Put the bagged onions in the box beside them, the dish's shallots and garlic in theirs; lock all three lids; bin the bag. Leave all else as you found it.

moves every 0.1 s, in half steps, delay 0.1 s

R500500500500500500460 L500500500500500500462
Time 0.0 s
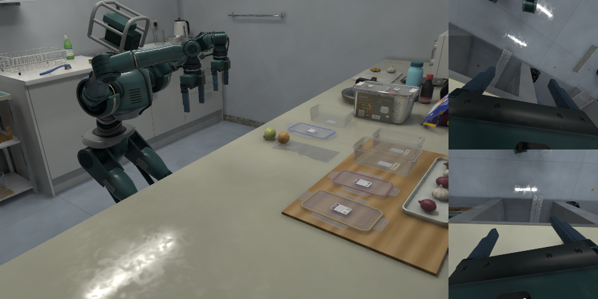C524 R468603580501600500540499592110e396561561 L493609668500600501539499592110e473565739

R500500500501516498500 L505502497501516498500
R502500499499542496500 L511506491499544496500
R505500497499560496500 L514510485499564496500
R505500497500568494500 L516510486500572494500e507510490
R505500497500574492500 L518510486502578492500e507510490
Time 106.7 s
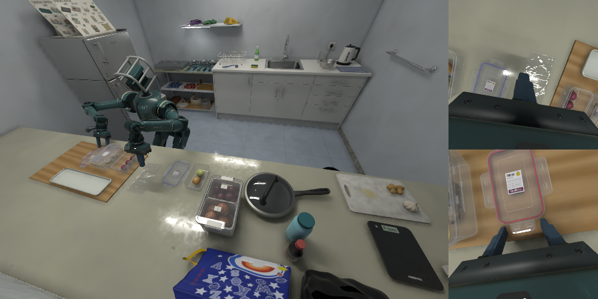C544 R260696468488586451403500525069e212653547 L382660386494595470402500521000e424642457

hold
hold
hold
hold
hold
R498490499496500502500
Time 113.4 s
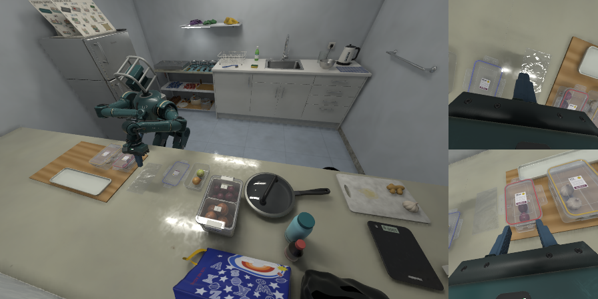C544 R337675452480565427404502528042e273639502 L374662388490597477403495522000e420642455

R501506498527494484460 L412526523524504512500
R500506500528494482467 L410524523524506512500
R500506500530496483500 L408524524525506511500
R502506501530496483500 L408526524527504512500e443502480
R502506501528494482500 L410526523525504514500
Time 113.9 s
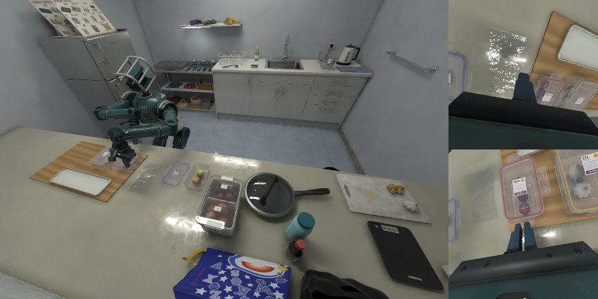C544 R337676452495584446404510525000e269644502 L350669394479598501405479523000e406643449

R502504501527494484500 L410524523525504514500
R500504503529494485500 L410522523524504512500
R502504504529496485500 L412522523524504512500
R503504503526496485500 L421520522522504511500
R502502501522496487500 L435518518518504510500
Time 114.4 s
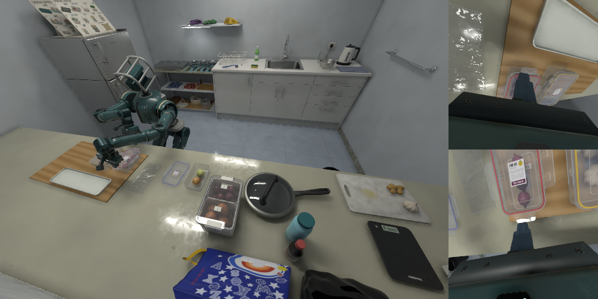C544 R338677453511595470405519524000e268648501 L326676401469592523409464520000e388647445

R500502500515498492500 L456510512512504508500
L479506506
R502500501
hold
hold
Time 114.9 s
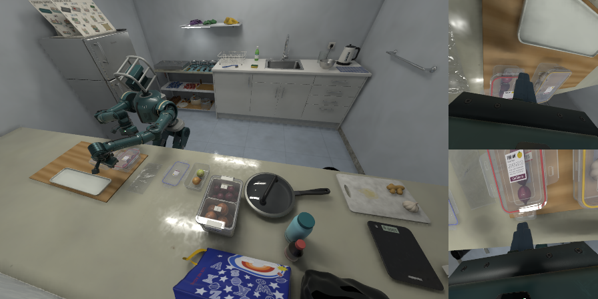C544 R338678453515596476405520524000e268649501 L320677402466590528410460519000e383648445

hold
hold
L498498499
hold
L500498500
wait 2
R500516500 L503516490
R500530500 L506530481
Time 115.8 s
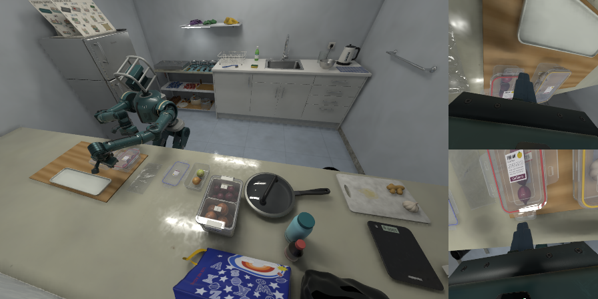C544 R338678453515596476405520524000e268650501 L320677402466590528410460519000e382648445

R498536499 L502538486
R500534497 L501536496e508510499
R498532496 L503534503
R498528493 L503530505
R498522490 L502526510
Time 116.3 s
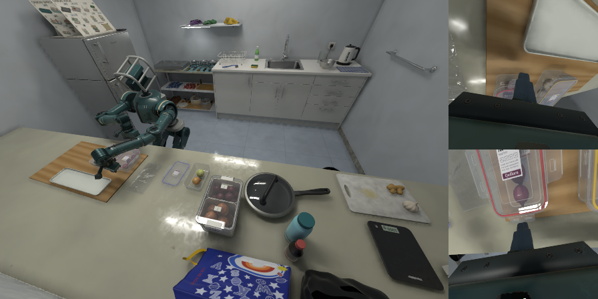C544 R337687452514596476405520524000e266655501 L321686400466590528410460519000e384652444

R498516487 L504520514
R496510486 L505512515
R495506485 L504508517
R496504483 L504504517
R494502482 L506500518
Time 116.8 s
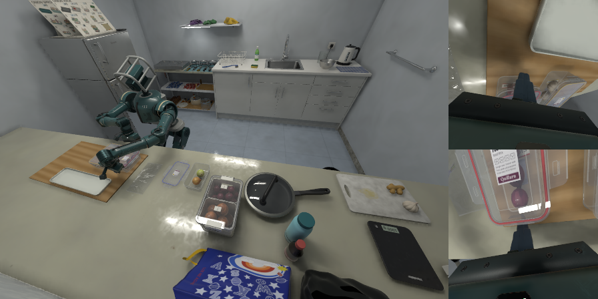C544 R337690450515596477405520524000e267656501 L322690403466590528410460519000e389654444

L504500514
L502502513504502498500
R492500485
hold
hold
R491500482 L503502515
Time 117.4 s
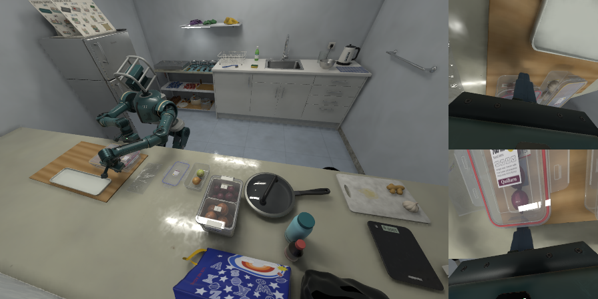C544 R337690449515596478405520524000e268656501 L323690404465590526410460519000e391655444

R490500481 L501502517
hold
L501502517
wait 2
R494498500 L497498497
R500490518 L491490479
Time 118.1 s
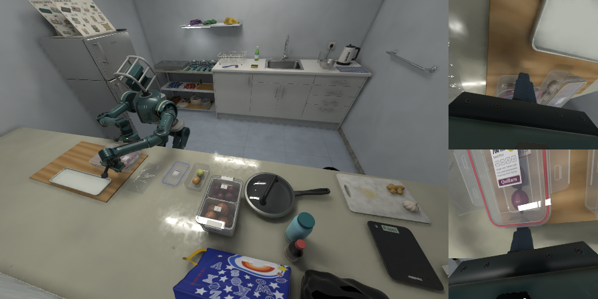C544 R337690449515596478405520524000e267656501 L323690404465590526410460518000e390654444

R506460526 L489462475
R503434515 L499436486
R481438492503500497500 L521438510494500498500
R456458468509498492500 L545458530488500495500e583482507
R438482453512498489500 L566482546485500496500e613498512
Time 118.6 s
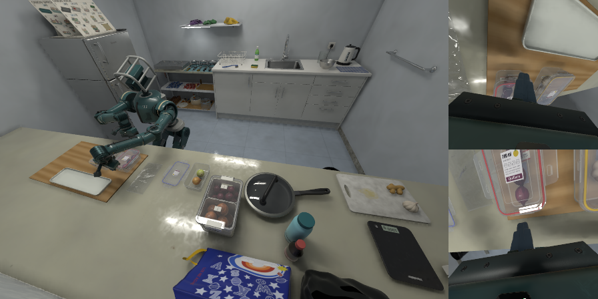C544 R334678451516596478406522525000e265650502 L324679402467591525410462520000e390648445

R430498446512500489500 L574498555484502497500e621510521
R427504443512500489500 L574506558483502496500
R430504446511500491500 L573508557484500494500
R441506455509500492500 L561508549488500495500
R455504464508500494500 L547506537490500497500
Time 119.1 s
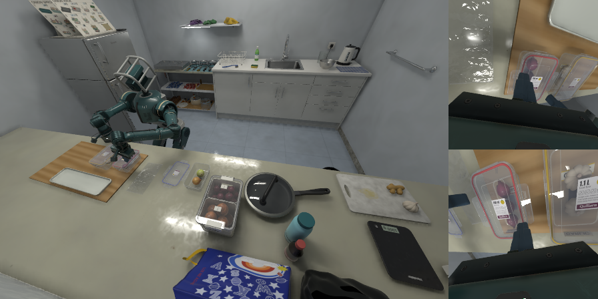C544 R316678436526596489408528527000e264650502 L343678416471595511409469526000e418651452

R474502481 L527504520
R492500494
hold
hold
R500516500 L500516500
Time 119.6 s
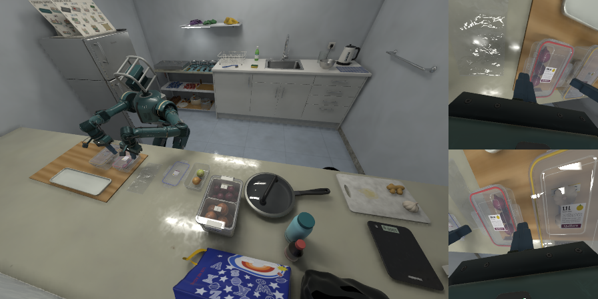C544 R312678433528596491408529527000e265650502 L348679420472596508408471527000e422651454

R500530497 L500532503
R501538496 L500538503
R503536497 L499536502
R505532497 L496536502
R507530495 L493534502
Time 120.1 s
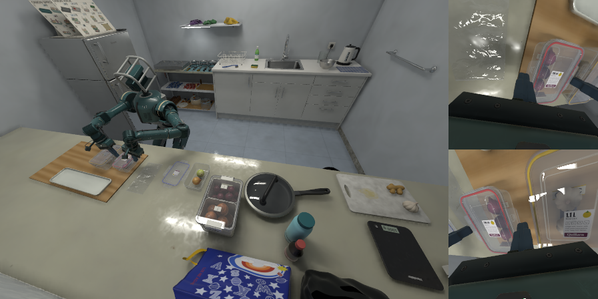C544 R312686432528596491408529528000e264654502 L347687420472596508408471527000e424655455

R511524496 L490526505
R514518496 L486518504
R518508494 L483510504
R520504496e514500499 L482506506e491494495
R521502494e518500497 L482504506
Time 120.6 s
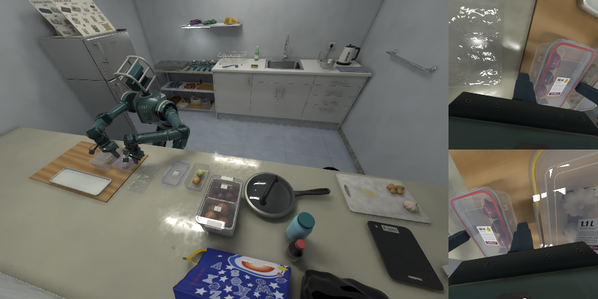C544 R314690431528596491408529528000e266656501 L345692421472596508408471527000e423656455

R524504494e524506494 L478504507
Re517506496 L480504504
L482504506e493494496
hold
hold
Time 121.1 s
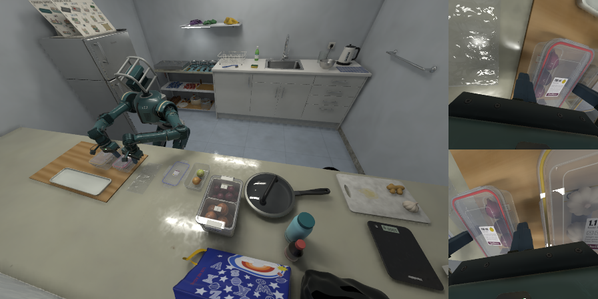C544 R316690431527596492408528528000e269656501 L344692421473596508408472527000e422655454

R502504501 L500504500
R488500505 L514500496
R478482507500500497500 L525476492
R472456508 L531446492
R467442511499500502500 L531428497500494500500
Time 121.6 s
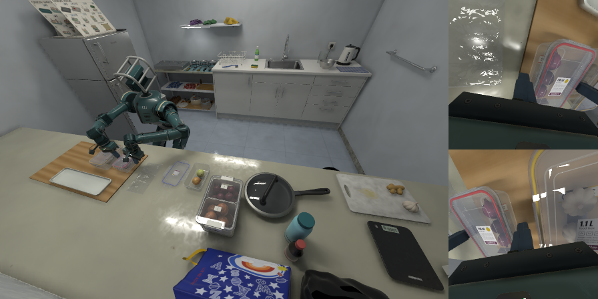C544 R313688432528596492408529527000e265655502 L347689420472596508408471527000e424654455

R459442518497500503500 L534428503501486498500
R448452527496500505500 L529452512503476497500
R437466533493500505500 L526482519503468497500
R427484540491500508500 L523498522501464496500
R420496545489500509500 L526498522501464496500
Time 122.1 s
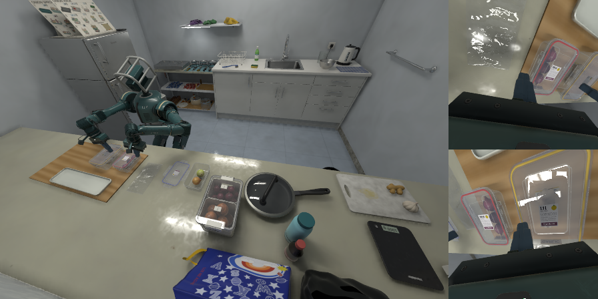C544 R299675438524596487407527526000e249651508 L355677423472596504404472508000e430651459

R420500548491500511500 L525496524503464497500
R420500548491500511500 L525498524503464497500
R420500548491500511500 L525498524503464497500
R419500546491502508500 L523498522503464497500
R420500545491502508500 L524498521504464495500
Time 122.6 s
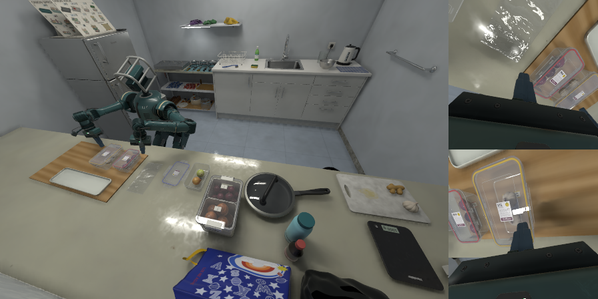C544 R277675451515596477405520524000e229654522 L362676429475597496406475475000e437652465

R421500546489500509500e445516561 L525498524504466495500
R420500548491500511500 L525498524503466497500
R420500548491500511500 L525498524501464496500
R419500546491500511500 L525498524501464496500
R419500546489500509500 L526498525503464497500
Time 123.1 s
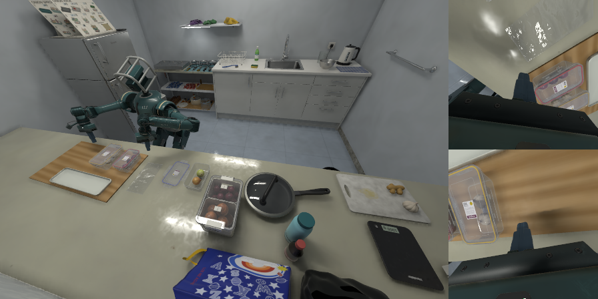C544 R258675463507595468404515523000e217657536 L368675435480598491417479448000e441652469

R420500548489500509500 L527498523503464497500
R421498546489500509500 L526498522503464497500
R421500546491500511500 L525498524504464495500
R420502548491502511500 L526496525504464495500
R421506546489502509500 L526496525503464497500
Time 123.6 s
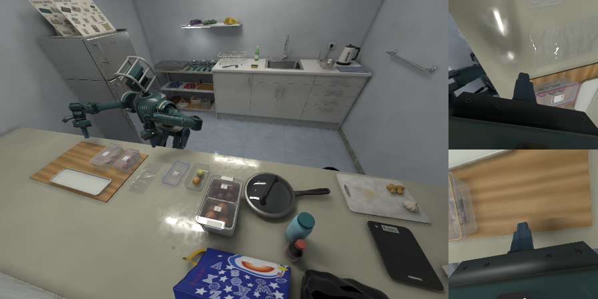C544 R234675476498591458403507522000e207660563 L375674442488598487442483421000e445653474

R423512545489500509500 L525498524503464497500
R427524543491500511500 L525498524503466497500
R432532540492500509500 L525498524501466496500
R445534534492500506500 L522498521501470496500
R457532526493500505500 L515498516503476497500
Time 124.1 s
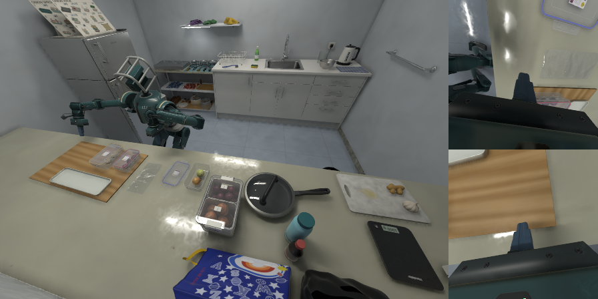C544 R214680488490586450403501522000e207662585 L382673448495599486470485406000e448654478

R476520513 L509500508
hold
L502500501500500500500
L500500500
B500499499
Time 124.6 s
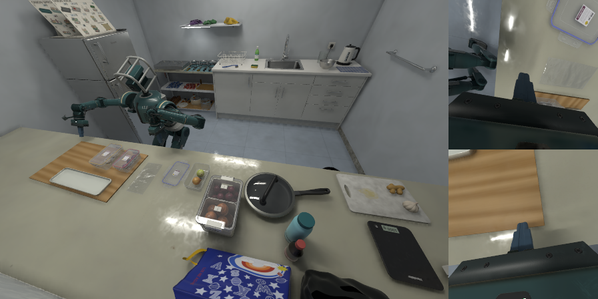C544 R210684490488585448402500522000e207662589 L384673450497599486478486404000e449654479

B504495489
B509488471
B514481455
B516477448
B515478452
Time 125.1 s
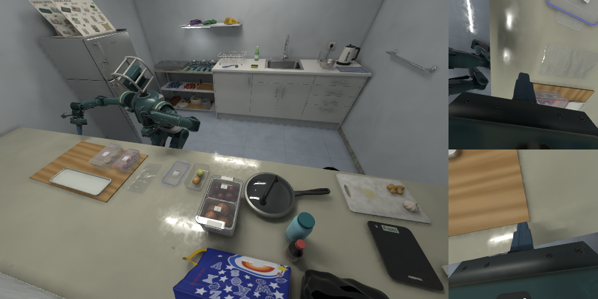C544 R197684502483585450405500532000e203662603 L366673445495599487468486406000e430654466

B511485465
B506494485
B507501508
B514505529
B522508541
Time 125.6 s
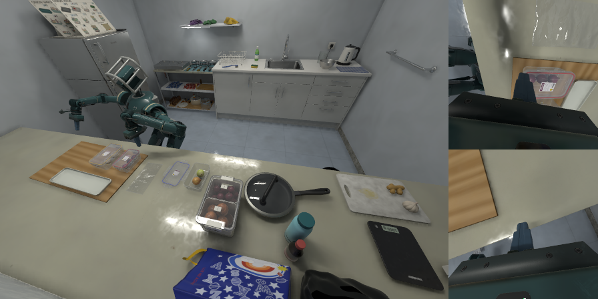C544 R186684512480585451408500538000e200662610 L350673442495599487461486409000e419654459

B523507540
B516504526
hold
hold
hold
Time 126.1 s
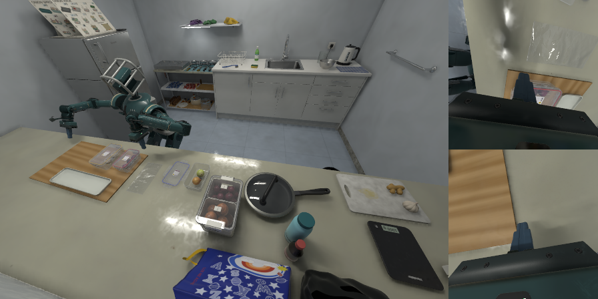C544 R189684488485585449404500528000e192662587 L359673437496599487472486405000e426654462

hold
hold
hold
R502520501 L497526500
R504538501 L494552500
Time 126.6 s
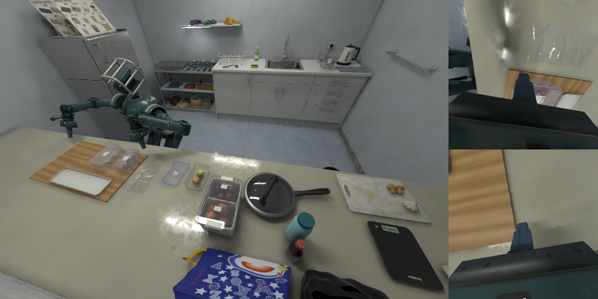C544 R189685489485585449404500529000e192663588 L359675437496599486471486405000e426654462

R504546501 L493562502
R506542500 L492560501
R504536498 L490562502
R504530498500502500500 L493560502
R506524500 L493552502
